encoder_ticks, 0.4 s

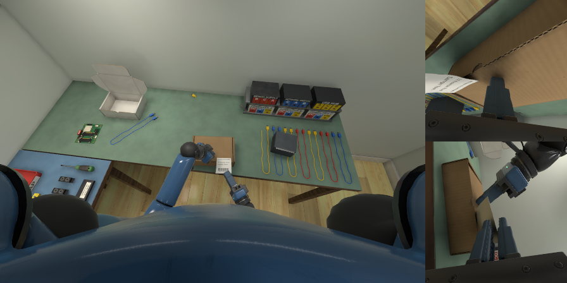R joints -50 -37 96 39 39 58, 317 -69 127, 89 45 0, 0 0 100, 12. L joints -23 -6 105 15 -72 -31, 440 5 89, 31 -40 -86, 79 61 1, 0. Torso joints 774. Base. Head 0 62. Camera 94 0 881, 47 0 -88, 0 -100 0
1479,1623,3135,2493,2487,2705,12,1788,1975,3240,2217,1232,1698,0,774,0,0,2048,2048,2752

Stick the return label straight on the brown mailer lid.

1481,1622,3137,2491,2484,2706,12,1790,1975,3252,2218,1215,1701,0,773,0,0,2048,2048,2752
